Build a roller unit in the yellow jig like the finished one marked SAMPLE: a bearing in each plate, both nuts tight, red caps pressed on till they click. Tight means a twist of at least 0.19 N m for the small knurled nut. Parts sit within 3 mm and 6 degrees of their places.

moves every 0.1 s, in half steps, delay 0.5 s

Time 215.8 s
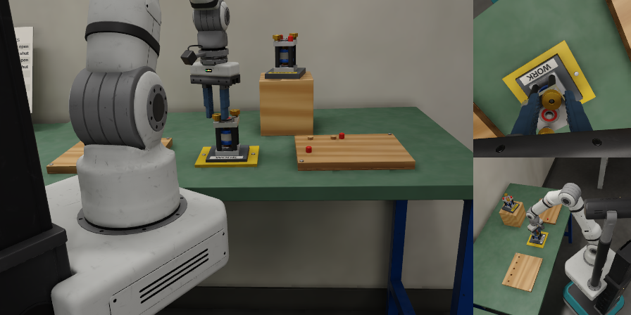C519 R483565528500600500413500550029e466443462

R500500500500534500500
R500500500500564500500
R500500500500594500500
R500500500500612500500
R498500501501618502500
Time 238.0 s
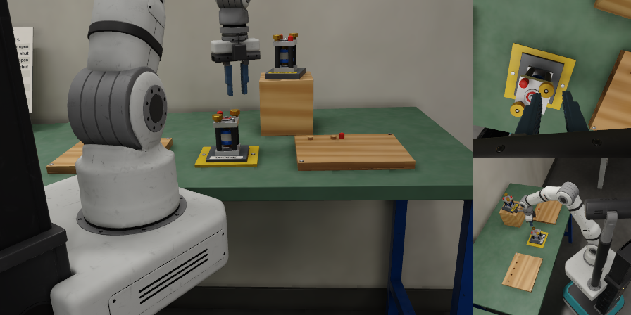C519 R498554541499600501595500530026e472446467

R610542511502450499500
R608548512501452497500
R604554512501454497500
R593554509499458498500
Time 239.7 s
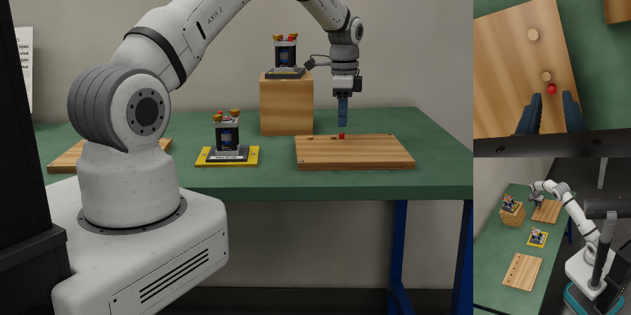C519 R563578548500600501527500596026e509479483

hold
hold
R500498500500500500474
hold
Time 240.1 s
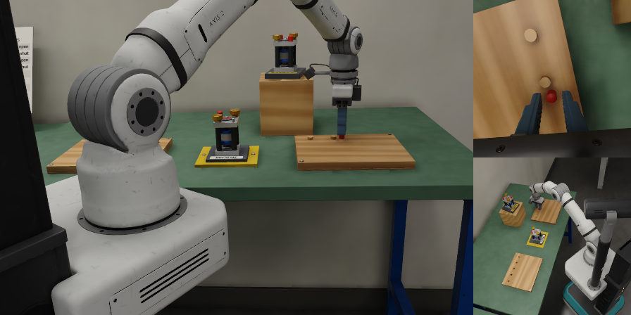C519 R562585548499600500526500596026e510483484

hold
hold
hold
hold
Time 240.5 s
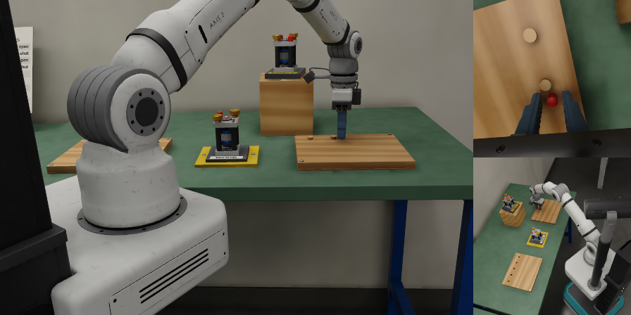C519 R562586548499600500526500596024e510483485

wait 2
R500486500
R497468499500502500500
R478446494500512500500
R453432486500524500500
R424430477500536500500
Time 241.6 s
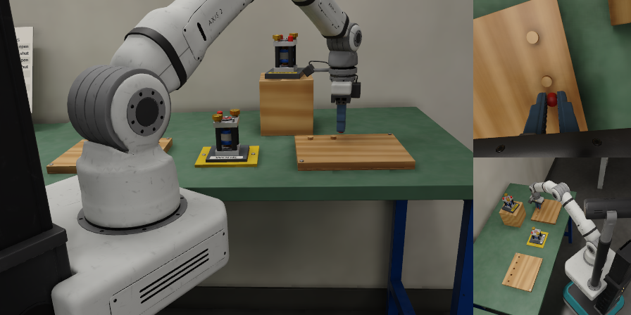C519 R561580547499600501530500595013e508479483

R382472464499558503500
R382476464500558500500
R383480466500558500500
R383482466499558503500
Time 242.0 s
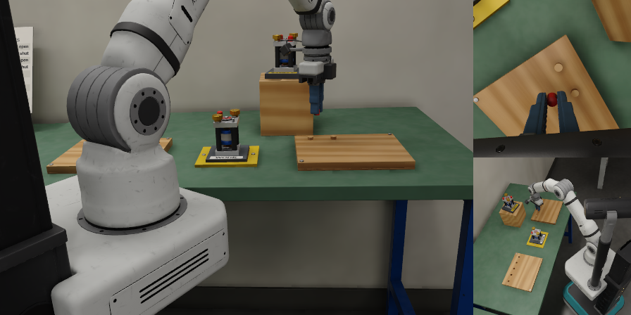C519 R542567542500600501559499581013e495462476

R391486468499554503500
R419490475499542503500
R447494484499526503500
R475498493498512501500
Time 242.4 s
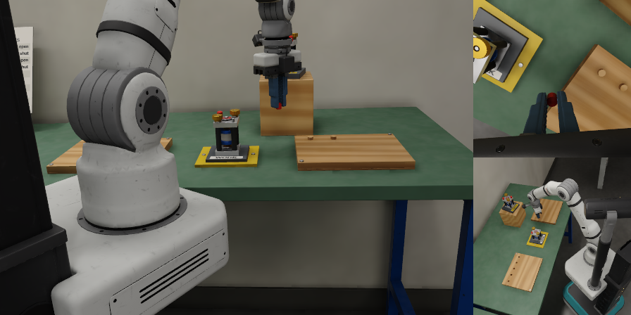C519 R517561534501600501587499549013e481449467

R492500498500504500500
hold
hold
R501518502
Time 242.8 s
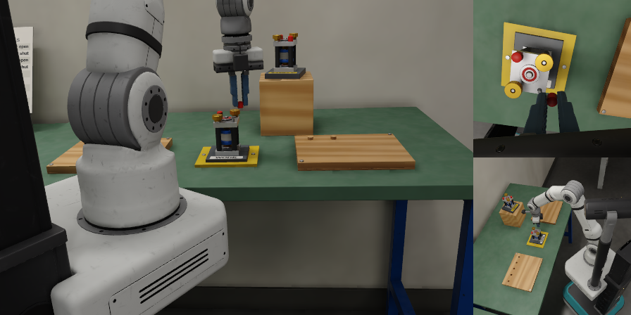C519 R494558527500600501599500511013e469442458

R501534502
R502534499
R502524499
R500518500
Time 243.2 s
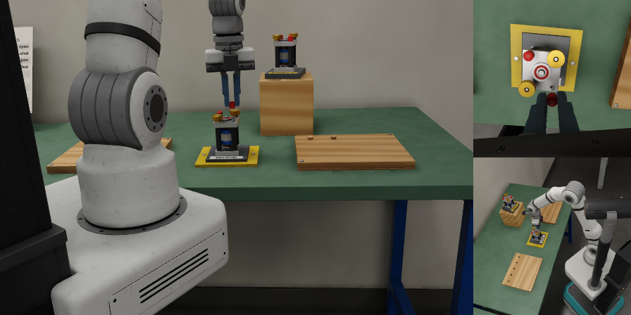C519 R492558527500600501600500508013e468441458

R498518501
R500516500
R500514500
hold
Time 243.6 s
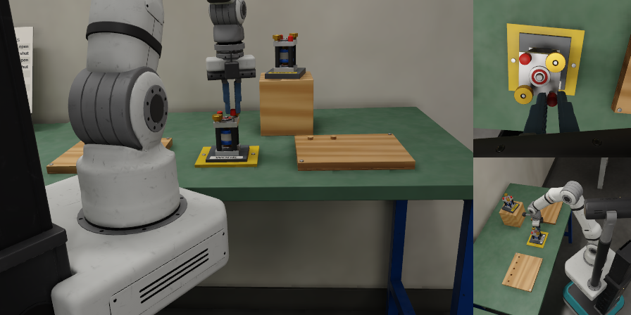C519 R492563527500600500600500508013e469443461

hold
R501508502
R501504502
R501502502
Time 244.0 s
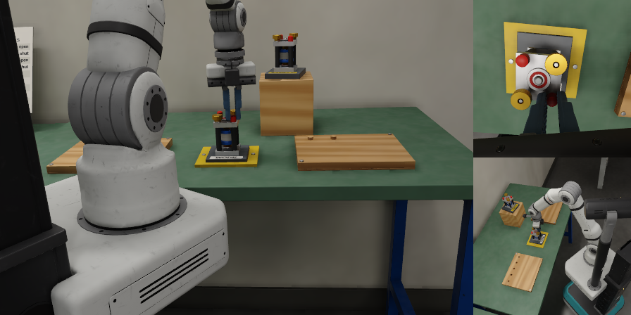C519 R492566527500600500600500508013e470444463

R501498502
hold
hold
R501498502500500500515
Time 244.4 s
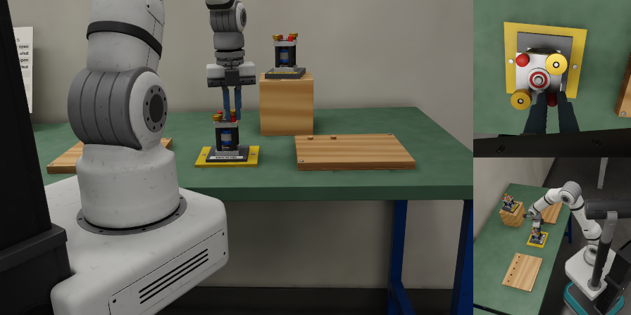C519 R492566527500600500600500508013e470444463

R501498502500500500509
hold
hold
hold
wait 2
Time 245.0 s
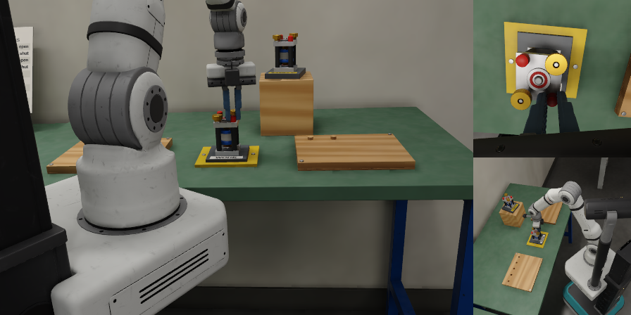C519 R492566527500600500600500508013e470444463

hold
R499488498
R498474497500500500528
R496454489
R494438478
R487424457
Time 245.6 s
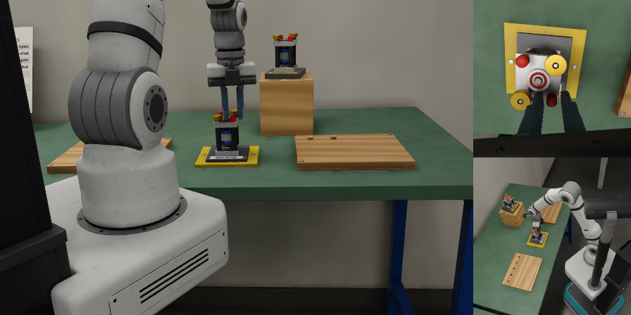C519 R492566527500600500600500508022e470444463

R480422438
R477428428
R478440430
R482458445
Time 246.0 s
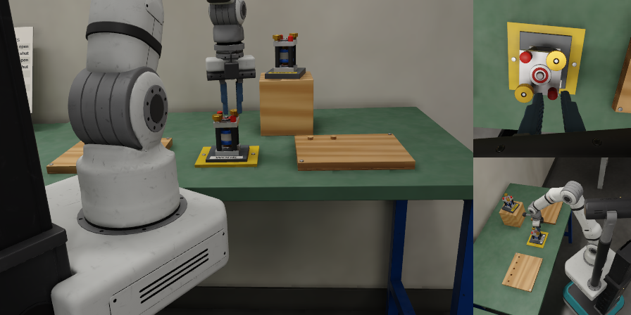C519 R492561526500600500600500508022e469442459

R489476465
R495490484
hold
R500500500
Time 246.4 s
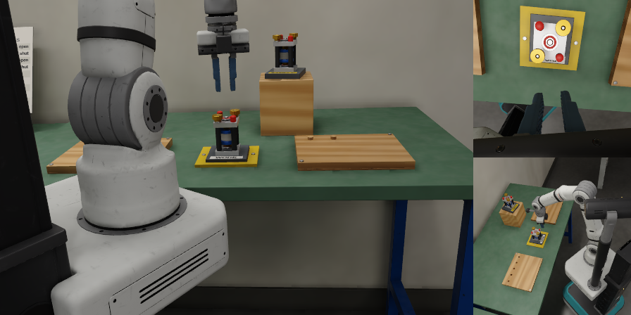C519 R488545514500600501600500508024e462435441

hold
hold
hold
hold
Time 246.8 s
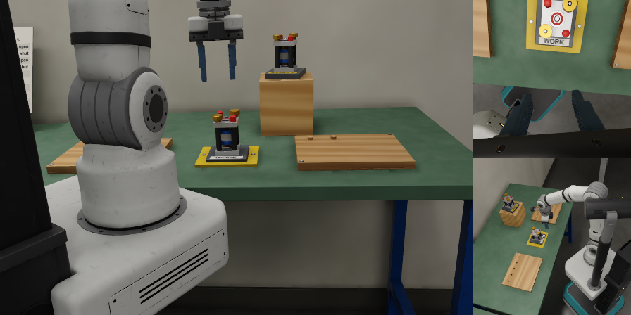C519 R486539506500600501600500508050e459433430

hold
hold
hold
hold
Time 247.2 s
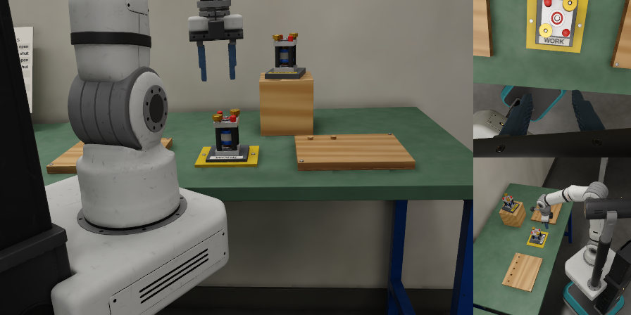C519 R486539506500600500600500508050e459433430

hold
hold
hold
hold
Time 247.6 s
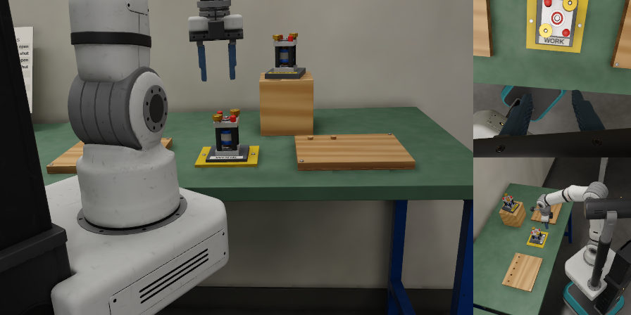C519 R486539506500600500600500508050e459433430

done
